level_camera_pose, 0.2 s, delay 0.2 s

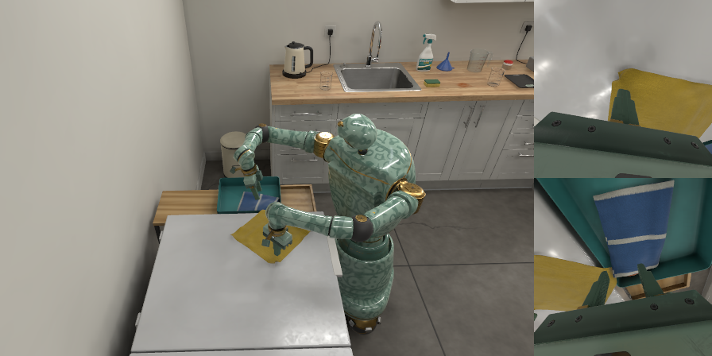R -55 1116 1323, 26 96 -4, 14 0 99, 50. L 26 1140 990, 0 100 1, -72 -1 69, 0. Base. Camera 1238, -1 61 79, 100 1 0
R486779581526596496514500599050 L506785498500600501428499569000 B500500500

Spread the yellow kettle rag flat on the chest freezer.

L505791492499600500428499569000
